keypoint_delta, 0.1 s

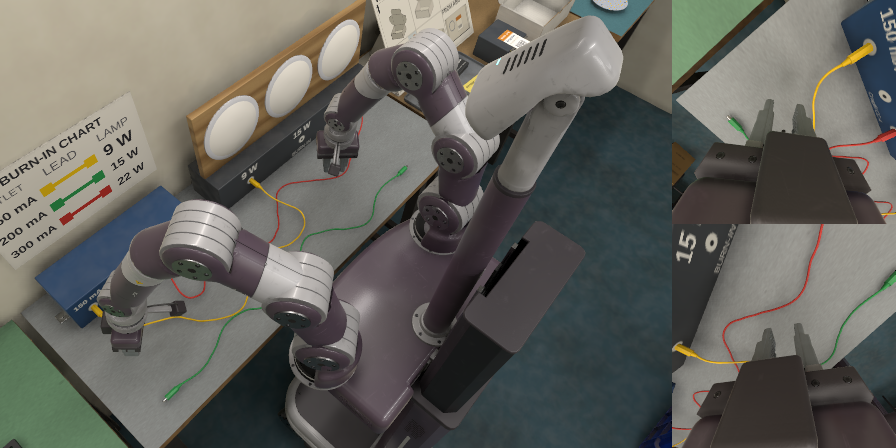R 59 1027 846, -2 98 17, 100 1 9, 30. L -342 1042 383, -18 98 -1, -8 0 100, 30. Base. Camera 1118, 5 84 55, 100 -6 0

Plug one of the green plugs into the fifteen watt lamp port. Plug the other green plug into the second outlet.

R549505515514500515512499486 L524502485488500491517500488 B500500500
